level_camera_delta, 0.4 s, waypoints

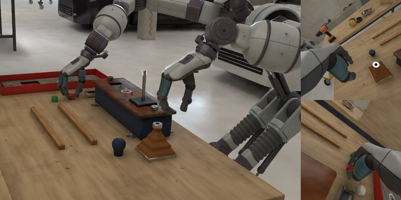R -308 579 1799, -1 100 0, -88 0 -48, 17, tips 22 40 153, 30 79 154, 6 76 154. L 100 408 1202, -1 100 -1, 88 1 47, 34, tips 21 -30 154, 30 -85 155, 6 -85 154. Base. Camera 606, 2 31 95, 100 -6 0

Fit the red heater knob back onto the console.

R508453494500500500485t503524492i500484495m500491496 L500500500500500500499t501500500i500500500m500499500 B500500500
